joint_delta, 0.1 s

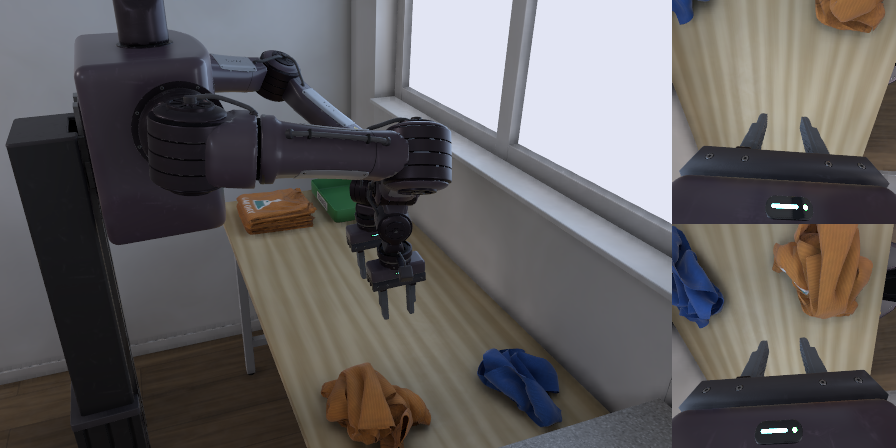R joints 84 12 -119 82 -58 -7 79, 476 -45 181, 9 -1 -100, -99 14 -9, 44. L joints 81 26 -113 84 -58 -10 50, 500 115 182, 9 -1 -100, -99 14 -9, 47. Torso joints 935. Base. Camera -8 -929 892, 33 83 -45, 93 -37 -1

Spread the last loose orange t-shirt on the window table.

R500498500499499500500500 L500501500500501500499500 B498486498
